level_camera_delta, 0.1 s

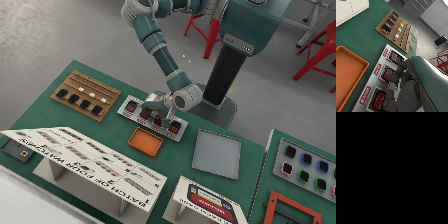R 15 799 422, 0 100 0, -88 0 47, 7, tips 17 31 107, 18 61 108, 6 45 63, -10 43 56, -22 42 51. Base. Camera 827, 8 87 48, 100 -9 0

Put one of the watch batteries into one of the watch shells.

R531501487500500500493t500506497i501493497m500500500r500499500l501499501 B500500500
